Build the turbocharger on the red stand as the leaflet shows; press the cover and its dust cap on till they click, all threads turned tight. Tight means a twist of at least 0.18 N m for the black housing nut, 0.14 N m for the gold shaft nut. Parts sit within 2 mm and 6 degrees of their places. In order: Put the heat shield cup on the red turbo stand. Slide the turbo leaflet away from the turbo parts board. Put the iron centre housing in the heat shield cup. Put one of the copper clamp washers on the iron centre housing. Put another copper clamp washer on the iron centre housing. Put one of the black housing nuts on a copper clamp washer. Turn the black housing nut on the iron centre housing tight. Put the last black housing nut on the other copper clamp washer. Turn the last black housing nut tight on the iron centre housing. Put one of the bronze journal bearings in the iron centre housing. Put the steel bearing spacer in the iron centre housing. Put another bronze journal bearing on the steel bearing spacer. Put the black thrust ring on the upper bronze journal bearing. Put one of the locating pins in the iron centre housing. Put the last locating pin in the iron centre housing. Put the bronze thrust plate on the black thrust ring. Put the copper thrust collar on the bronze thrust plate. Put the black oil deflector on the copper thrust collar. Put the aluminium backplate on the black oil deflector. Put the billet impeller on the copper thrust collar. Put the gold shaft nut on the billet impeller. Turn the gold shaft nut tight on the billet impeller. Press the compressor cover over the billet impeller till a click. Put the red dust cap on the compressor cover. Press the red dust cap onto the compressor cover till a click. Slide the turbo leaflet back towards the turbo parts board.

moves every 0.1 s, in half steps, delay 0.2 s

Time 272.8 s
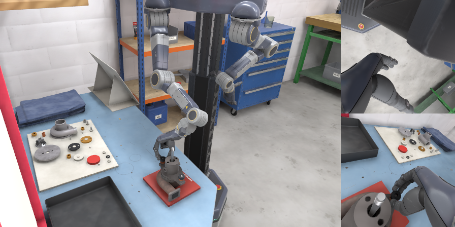C530 R497692485489597477406497533018t515529624i524561625m506563625r490543556l478542551e493633556 L599671612573514567528404489096t515512623i521394624m504394625r487393622l472396602e628604608

R494502500508412503500t499496500i500503500m500503500
R494502503510398505500t499496500m500503500
R497500503508394503500
R497500503507394502500t500501500i500503500m500502500r500499502l500499501
R497500500506402500500m500501500r500498506l501498505
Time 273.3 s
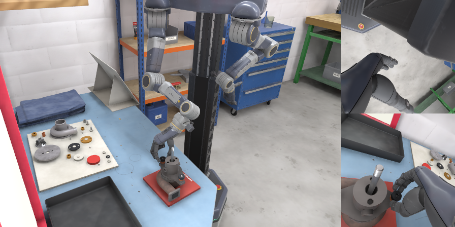C530 R497692485503598482409495459026t514525624i524565626m506567626r490543556l478542551e478644575 L598671612573514567528404489096t515512623i521394624m504394625r487393622l472396602e628604608

R496500498506410500500r500499504l500499504
R497500497506416500500r500499503l500499503e478504529
R497500497504420499500r500498504l500500502
R494500497501434499500
R497500500500466500500l501500502
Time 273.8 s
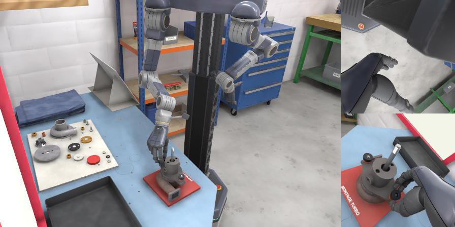C530 R497692485513599496474499403027t515526624i524568626m506568626r490541561l478540555e472646587 L598671612573514567528404489096t515512623i521394624m504394625r487393622l472396602e628604608

R499500501500490500500r500500502
Rl500500502
Rr500501501l500500502
R500500503500502500500t501502500i500498500m500499500r500501501
R500500503500504500500t501513497i499493498m500493498r500501499l501500500
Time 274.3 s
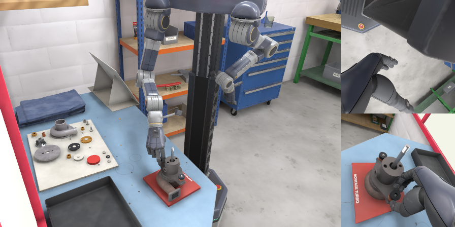C530 R497692485514599499497500400027t515526624i524568626m506568626r490539565l478540558e471646587 L598671612573514567528404489096t515512623i521394624m504394625r487393622l472396602e628604608

R500500503500518500500t500503500i500497500m500497500r500500501l501500501
R500500503500546500500t501514496i499493498m500493497r500500499l500500499
R501498501500572500500t504525491i498488497m499490496r500500497l500500497
R503500503500584500500t505528489i498487496m499489495r500500497l500500497
R501500501500592500500t505526490i498486495m499489495r500500497
